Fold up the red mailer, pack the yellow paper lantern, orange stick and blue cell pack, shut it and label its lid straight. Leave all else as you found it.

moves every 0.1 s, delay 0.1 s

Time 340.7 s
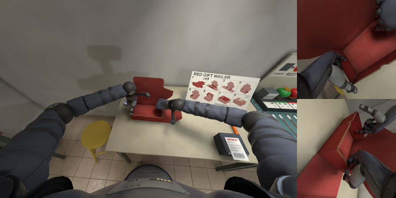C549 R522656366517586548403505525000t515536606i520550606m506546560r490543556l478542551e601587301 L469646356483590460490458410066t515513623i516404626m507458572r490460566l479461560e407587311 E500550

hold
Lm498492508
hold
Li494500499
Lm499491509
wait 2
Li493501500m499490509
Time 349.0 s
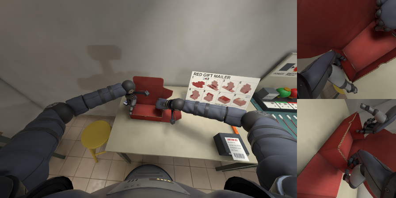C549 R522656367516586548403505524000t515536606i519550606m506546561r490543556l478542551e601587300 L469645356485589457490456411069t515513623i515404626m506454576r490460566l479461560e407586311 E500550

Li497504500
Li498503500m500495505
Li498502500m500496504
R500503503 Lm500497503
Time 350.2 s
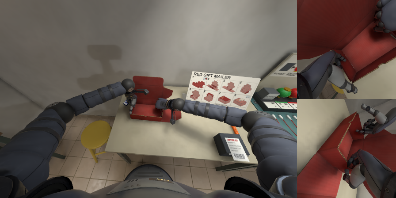C549 R522656367516586549403504524000t515536606i520550606m506545561r490543556l478542551e601587300 L469645356486588455489453412067t515513623i515407626m505454577r490460566l479461560e407586310 E500550

Li500493499m500499500
Li500489498
Li500490498m501500500
L497509497496499500500i500494498m500499501
Lm501499500
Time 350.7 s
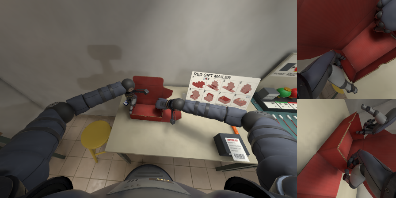C549 R522656367516586549403504524000t515536606i520550606m506545561r490543556l478542551e601587300 L469645357486588455489453412072t515513623i515397624m505454576r490460566l479461560e407586310 E500550

Li500499500m501500500
hold
hold
Lm500500499
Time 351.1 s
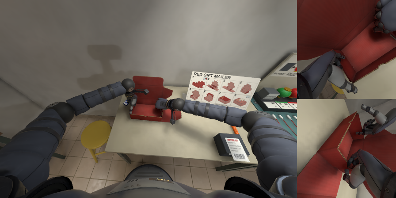C549 R522656367516586549403504524000t515536606i520550606m507545561r490543556l478542551e601587299 L469645356486588455489453412073t515512623i515394624m506455576r490460566l479461560e407586310 E500550

Lm500501499
L496509497
L496509497m501501499
Lm501501499
Lm501501499
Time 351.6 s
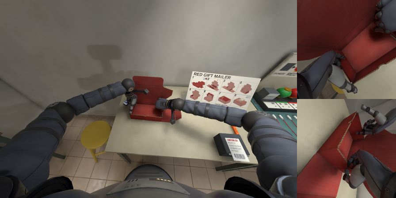C549 R522656367516586549403504524000t515536606i520550606m507545561r490543556l478542551e601587299 L469645357486588454489453413072t515512623i515395624m506456575r490460566l479461560e408586310 E500550

hold
Lm500500499
Lm500500499
hold
hold
hold
Lm500500501
hold
hold
hold
Lm500499501
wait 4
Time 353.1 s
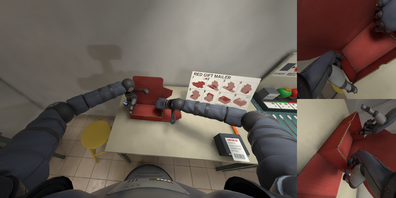C549 R522656367516586549403504524000t515536606i520550606m507545561r490543556l478542551e601587299 L469645357486588454489453413072t515512623i515395624m506457574r490460566l479461560e408586310 E500550

hold
hold
Lm500499501
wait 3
Lm500498501
L498505497498499500500
L501500498500500500500
L502497500501500500500
R502501502
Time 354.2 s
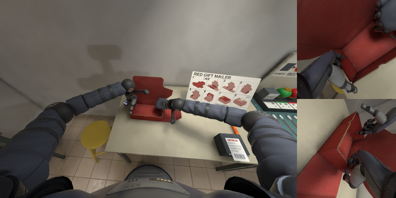C549 R522656366516586549403505524000t515536606i520550606m507545561r490543556l478542551e601587299 L470645356486588455489454412073t515512623i516394624m506455575r490460566l479461560e407586310 E500550

Lm500501500
R502501502 Lm500501499
hold
hold
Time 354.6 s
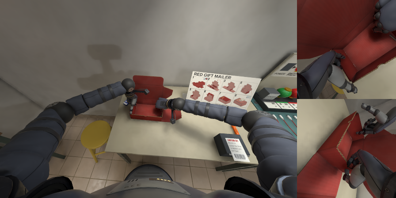C550 R522656367516586549403505524000t515536606i520550606m506545561r490543556l478542551e601586299 L470644356486588455489454412073t515512623i516394624m506456575r490460566l479461560e407586310 E500550

Li498501500m500501500
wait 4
Li498502500
hold
hold
hold
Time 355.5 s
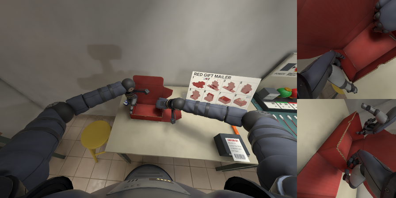C550 R522656367516586549403505524000t515536606i520550606m506545561r490543556l478542551e601586299 L470644356486588455489454412072t515512623i515394623m506457574r490460566l479461560e407586310 E500550

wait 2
Li499503500
Li499504501
Li499505501
Li499506502
Li499507502
Li499507502
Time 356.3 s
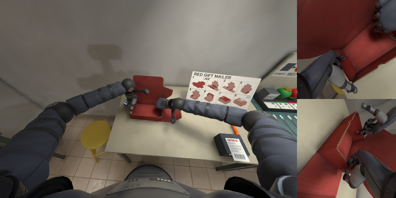C550 R522656367516586549403505524000t515536606i520550606m506545561r490543556l478542551e601586299 L470644356486588455489454412070t515512623i515399624m506457574r490460566l479461560e407586310 E500550

Li499507502
hold
Li499505501
Li499503500
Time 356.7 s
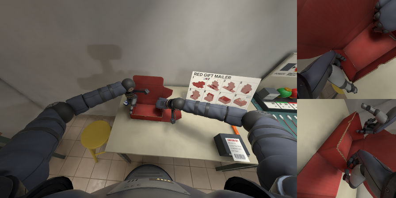C550 R522656367516586549403505524000t515536606i520550606m506545561r490543556l478542551e601586299 L470644356486588455489454412067t515513623i515405626m506457574r490460566l479461560e407586310 E500550

Li499501500
hold
Li499499500
hold
Li499498499
Li499498499
Li499497499
hold
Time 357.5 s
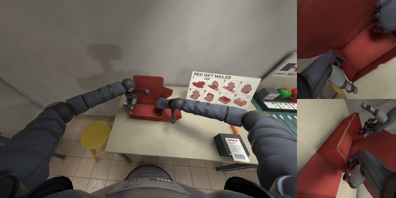C550 R522656367516586549403505524000t515536606i520550606m506545561r490543556l478542551e601586299 L470644356486588455489454412067t515513622i515404626m506457574r490460566l479461560e407586310 E500550

hold
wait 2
Li500499500
hold
hold
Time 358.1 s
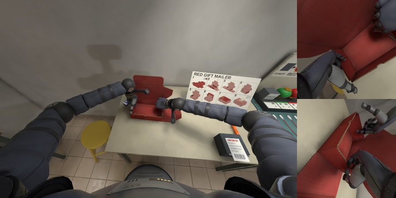C550 R522656367516586549403505524000t515536606i520550606m506545561r490543556l478542551e601586299 L470644356486588455489454412068t515513622i515403626m506457574r490460566l479461560e407586310 E500550

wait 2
Li499499499
hold
Li499498499
Li499499500
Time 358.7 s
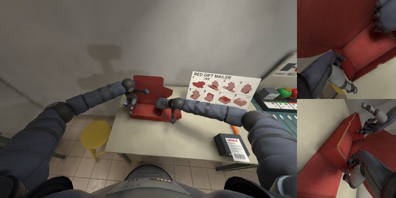C550 R522656367516586549403505524000t515536606i520550606m506545561r490543556l478542551e601586299 L470644356486588455489454412068t515513622i516402625m506457574r490460566l479461560e407586310 E500550

Li499500500
Li499501500
hold
Li499501500
L499501501498498497500i499502501
L496502504495494492500
L495504504495494492500i499502500
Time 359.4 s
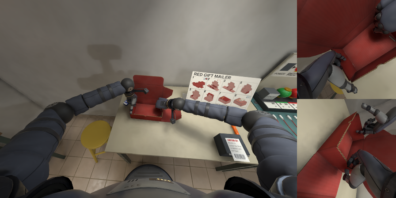C550 R522656367516586549403505524000t515536606i520550606m506545561r490543556l478542551e601586299 L470645356490588453489452413068t515513623i515403626m506457574r490460566l479461560e407586309 E500550

R500501501 L496506501498498499500i499501500
R500501502 L496510498500502506500m500499501
L496513497499504508500i499499500m500498501
L496515496498503507500
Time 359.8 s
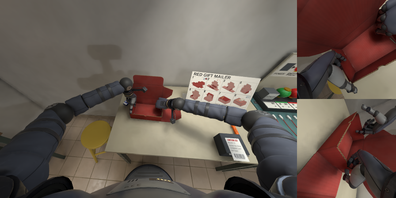C549 R522656367516586549403505524000t515536606i520550606m506545561r490543556l478542551e601586300 L469645357491588453490452413066t515513623i515405626m506458573r490460566l479461560e407587310 E500550

L496517496498502506500i499498499
L496520494497501505500i499497499
L495522493496501503500m500497504
L495523493i499496499m500496505
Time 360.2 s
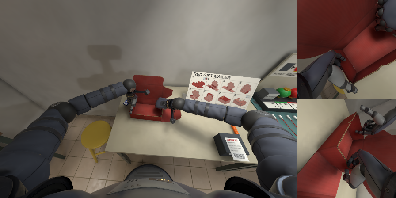C549 R522656368516586549403504524000t516536606i520550606m507545561r490543556l478542551e601587300 L469646358483588457490455411066t515513622i516405626m507458571r490460566l479461560e409586311 E500550

hold
Lm499495506
hold
Rt504520488m500500501 L494522493m499494507
hold
